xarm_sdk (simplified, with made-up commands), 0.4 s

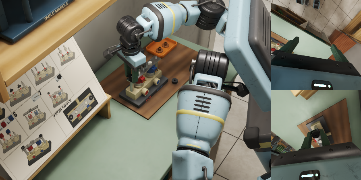R 609 -147 134, -1 0 -100, 78 -62 -1, 30. L 331 155 301, 0 0 -100, 0 100 0, 110. Base. Camera 320 846 1110, 19 -68 -71, -97 -26 -1
right.set_servo_cartesian([609.1, -147.4, 134.0, -179.6, 0.1, 51.5])
right.set_gripper_position(228)
left.set_servo_cartesian([331.0, 155.5, 300.6, -180.0, 0.0, 180.0])
left.set_gripper_position(850)
base.move(0.0, 0.0, 0.0)

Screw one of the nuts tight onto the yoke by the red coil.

right.set_servo_cartesian([608.9, -147.0, 134.7, -179.5, -0.2, 103.2])
left.set_servo_cartesian([331.0, 155.4, 300.6, -180.0, 0.0, 180.0])
base.move(-0.1, -0.2, 0.0)
